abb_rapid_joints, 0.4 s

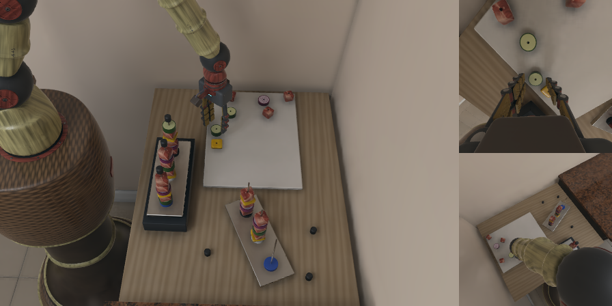R joints -14 22 40 94 0 24 -30, 529 122 59, 0 0 -100, 68 -73 0, 49. Torso joints 352. Base. Camera 439 -770 1138, 9 58 -81, 99 -13 1
MoveAbsJ [-13.6,22.1,39.9,93.8,0.2,24.0,-29.8], vmax, fine, tool0;
g_MoveTo 49.3;
Set_torso [351.9];
Set_base [0.0,0.0,0.0];

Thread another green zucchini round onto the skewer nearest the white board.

MoveAbsJ [-13.7,24.1,40.9,92.8,-0.4,21.5,-29.1], vmax, fine, tool0;
g_MoveTo 32.3;
Set_base [0.1,0.0,0.0];
